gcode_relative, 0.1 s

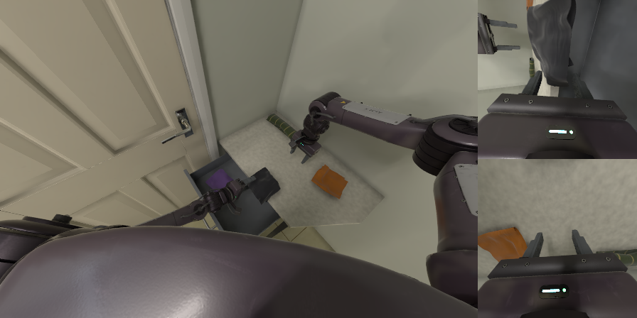R 571 -199 872, 0 0 -100, 71 71 0, 58. L 440 4 790, 66 -67 -34, -24 25 -94, 60. Base. Head 9 57. Camera 125 10 1487, 53 8 -84, 15 -99 0

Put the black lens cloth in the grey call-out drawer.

T2 G91 G1 X-0.5 Y1.1 Z1.2 A0.0 B0.0 C0.0 S46.9
